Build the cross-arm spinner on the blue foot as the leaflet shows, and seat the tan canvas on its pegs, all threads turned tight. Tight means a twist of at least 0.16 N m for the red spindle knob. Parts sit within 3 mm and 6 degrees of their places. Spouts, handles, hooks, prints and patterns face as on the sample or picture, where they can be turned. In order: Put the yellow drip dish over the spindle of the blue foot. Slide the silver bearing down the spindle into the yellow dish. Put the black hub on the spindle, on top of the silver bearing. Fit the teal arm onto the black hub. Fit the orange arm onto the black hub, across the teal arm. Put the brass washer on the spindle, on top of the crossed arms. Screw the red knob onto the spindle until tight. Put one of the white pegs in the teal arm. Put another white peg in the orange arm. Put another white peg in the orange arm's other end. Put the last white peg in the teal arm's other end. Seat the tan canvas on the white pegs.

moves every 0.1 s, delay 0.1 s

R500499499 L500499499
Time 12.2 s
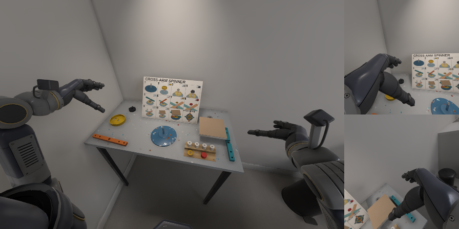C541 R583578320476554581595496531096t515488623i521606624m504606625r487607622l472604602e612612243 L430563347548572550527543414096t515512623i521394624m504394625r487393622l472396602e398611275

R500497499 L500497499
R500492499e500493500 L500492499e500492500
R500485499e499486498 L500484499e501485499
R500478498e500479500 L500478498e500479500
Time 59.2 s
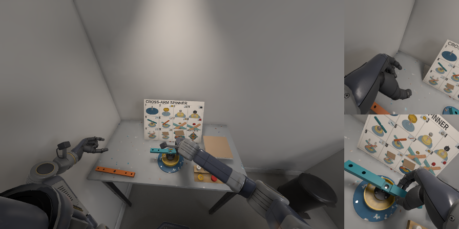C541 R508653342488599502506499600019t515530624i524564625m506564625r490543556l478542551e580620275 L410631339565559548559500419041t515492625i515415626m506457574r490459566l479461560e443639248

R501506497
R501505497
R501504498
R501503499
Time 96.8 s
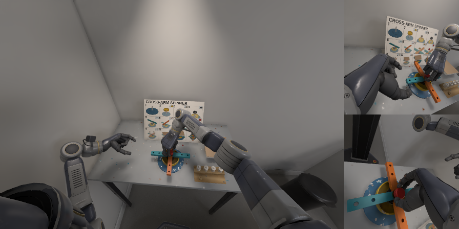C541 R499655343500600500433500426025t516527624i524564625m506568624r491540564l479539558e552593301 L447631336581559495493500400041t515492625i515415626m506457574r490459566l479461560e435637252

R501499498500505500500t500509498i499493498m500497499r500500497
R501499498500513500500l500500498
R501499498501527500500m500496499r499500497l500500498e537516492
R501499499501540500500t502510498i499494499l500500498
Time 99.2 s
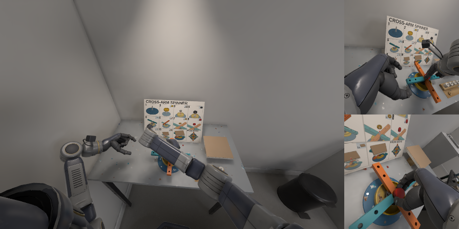C541 R499655343499600502597501523023t516526624i524563625m506566624r490543556l478542551e532608288 L448631336581559495493500400041t515492625i515415626m506457574r490459566l479461560e435637251

R502498495498520499500t500509498i499496499m500498499
R502498495499504499500t501501500i500500501m500499500
R502498495499487499500t501499500i500502500m500501500e511506500
R502499495499468499500t501498500i500503500m500503500
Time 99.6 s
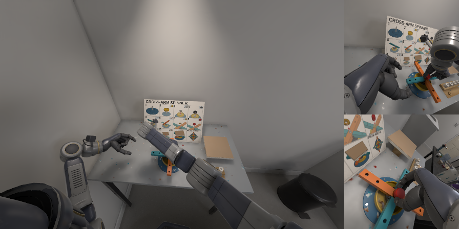C541 R499655343500600502600500503026t516524625i524563626m506566624r490543556l478542551e530606288 L448631336581559495493500400041t515492625i515415626m506457574r490459566l479461560e435637251

R502500496498455500500t499497500i500504499m500504500
R501500496498450500500
R501500498500450500500m500501500e545519492
R500500498500451500500t499500500i500504500r500499502l500499501
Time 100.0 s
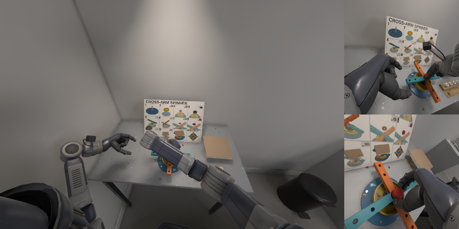C541 R499655343499600500576500565033t516521625i524567625m506570624r490543556l478542551e548616285 L447631336581559495493500400041t515492625i515415626m506457574r490459566l479461560e435637252

R500500498500451500500l500499503
R500499498500451500500t499501500m500501501r500498506e543510486
R500499498500451500500r500499504l501498503
R501499498500451500500l501499505e538501489
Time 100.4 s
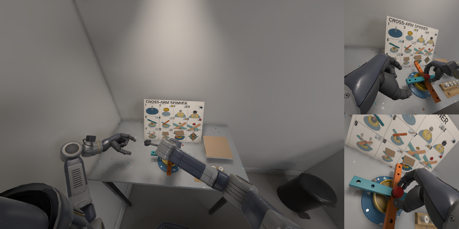C541 R499655343500600500512500599035t515521625i524571625m506571625r490541560l478540554e567621280 L447631336581559495493500400041t515492625i515415626m506457574r490459566l479461560e434637252

R501500499500451500500m500501500r500500502
R501499500500450500500r500500502
R501499499500451501500r500500502
R501499500500454501500r500500502
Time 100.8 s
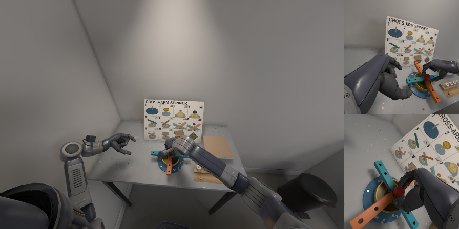C541 R499655342501600500440500580035t515522625i524572625m506572625r490541563l479539558e579617279 L447631336581559495493500400041t515492625i515415626m506457574r490459566l479461560e434637252

R501499500499455500500
R501499500499455500500r500499501
R500499500500455501500r500499501l500500501
R500499499500453501500
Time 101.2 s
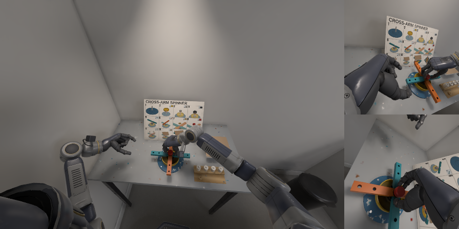C541 R499656342501600500403501524035t515522625i524571625m506572625r490541565l479539559e579609287 L447631336580559495493500400041t515492625i515415626m506457574r490459566l479461560e434637252

R500499499500451500500
R500498499500451500500e460470529
R500498499500453501500t500505500i500497500m500496500r500500501
R500499499500462501500t500506500i500496500m500495500
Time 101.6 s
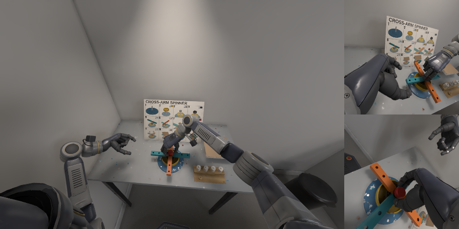C541 R499655342501600500412500453035t515522625i524571625m506572625r490540565l478539559e562597298 L447631336580559495493500400041t515492625i515415626m506457574r490459566l479461560e434637252

R500499498500473500500t500506500m500495500
R502499498500486500500t499500500i500496500m500495500
Ri500496501m501500500
Ri500496500
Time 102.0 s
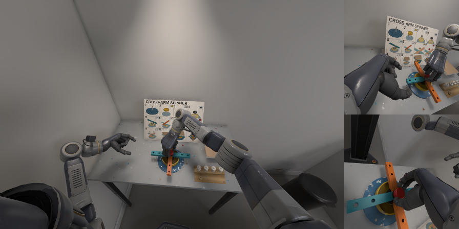C541 R499655342500600499432499426027t516525625i524566625m506567626r490540566l478539560e553593301 L447631336581559495493500400041t515492625i515415626m506457574r490459566l479461560e435637251

R501499499501500500500t499501499i499495500
Ri499494500
Rt500508498i499497499m499496499r500500499
R501500499500501499500t501515497i499495498m499493498r500500497l501500498
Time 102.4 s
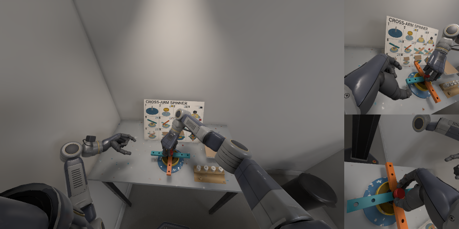C541 R498655342500600500433500426027t515524624i524563626m507568626r490540566l478539560e553593301 L447631336581559495493500400041t515492625i515415626m506457574r490459566l479461560e434637252

R501500500500508500500t501520495i499492497m499491497
R501499499500517500500r500500497l501500497
R501499499501530500500i498491497r500500497e540518489
R501499499501542500500r500500497l501500498
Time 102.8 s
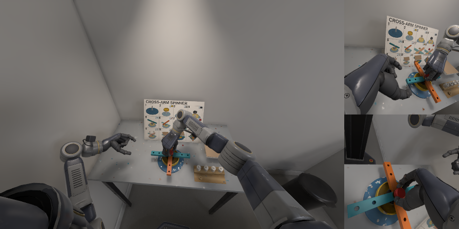C541 R499656342500600499424500435022t516528624i524563625m506567625r490540563l479540557e558595300 L447631336581559495493500400041t515492625i515415626m506457574r490459566l479461560e435637252

R501499499500548500500r500500497l500500498
R502499500500549500500
R502499500501548500500r500501497l500500498e531518476
R502499500501547500500
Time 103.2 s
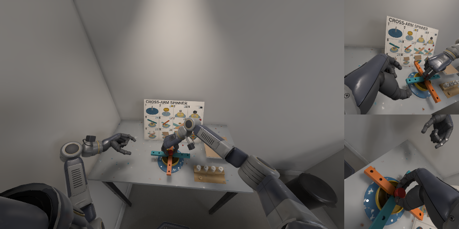C541 R498656342501600499400501506022t515528624i524563625m506567625r490540560l479540554e579608288 L447631336581559495493500400041t515492625i515415626m506457574r490459566l479461560e434637252

R503499500500546500500t501515496m500490497r500501498l500501498
R503499501500545500500
R503499500501545500500
R504499500501546499500t500515496m500490496r500501499l500501499
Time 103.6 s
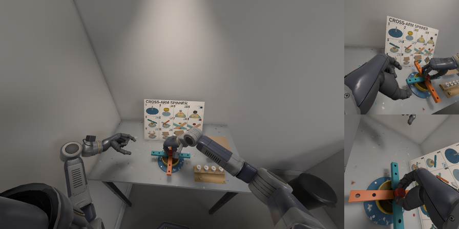C541 R498655342499600499426500568022t516528624i524564626m506568626r490541557l478541552e581615280 L447631336581559495493500400041t515492625i515415626m506457574r490459566l479461560e435637252

R504499500500547499500
R504499500500548499500
R505499499500549499500i498489497r499501499l500501499e466503509
R505499499500550499500e462497514
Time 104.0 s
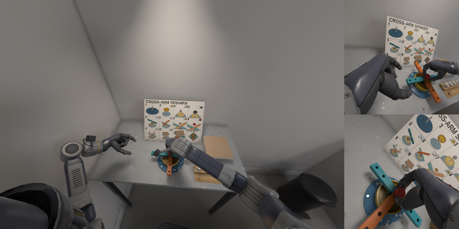C541 R498655342499600500488500599022t516528624i524564626m507568625r490542556l478541552e569619280 L447631336581559495493500400041t515492625i515415626m506457574r490459566l479461560e435637252

R505499499500550498500e458493514
R505498498500550498500e455490514
R505498497500549499500e454487512
R505498497499549499500e454484510
